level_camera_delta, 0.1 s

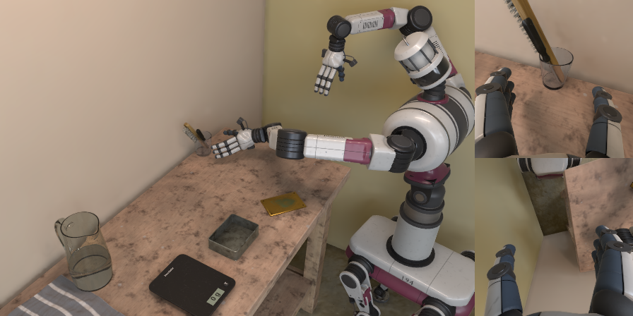R 375 841 1698, 0 100 0, -67 0 -74, 126, tips 0 -75 145, 23 74 147, 0 74 147, -23 74 147. L -68 1073 1632, -91 34 24, 26 0 97, 126, tips 0 75 145, 23 -75 146, 0 -74 147, -23 -74 146. Camera 1144, 0 58 82, 100 0 0

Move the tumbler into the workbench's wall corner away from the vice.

L497508501500500500483t500488500i500513500m500512500r500513500
